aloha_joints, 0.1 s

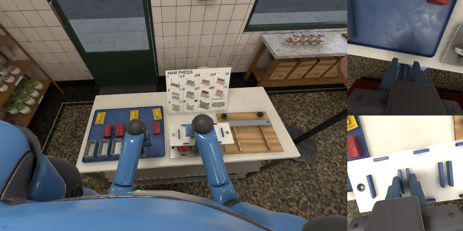R joints -31 4 121 -6 -107 15, 442 -22 1072, 30 7 -95, 23 -97 0, 22. L joints 0 -12 123 0 -111 15, 350 217 988, 0 0 -100, 26 -96 0, 30. Torso joints 831. Base. Camera 100 13 1744, 54 10 -84, 19 -98 0
[0.005, -0.209, 2.146, 0.001, -1.941, 0.261, 0.32, -0.541, 0.066, 2.106, -0.097, -1.868, 0.264, 0.23, 0.831, 0.000, 0.000, 0.000]

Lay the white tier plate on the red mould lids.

[0.006, -0.210, 2.147, 0.002, -1.940, 0.260, 0.32, -0.542, 0.047, 2.082, -0.096, -1.826, 0.270, 0.12, 0.831, 0.000, 0.000, 0.000]
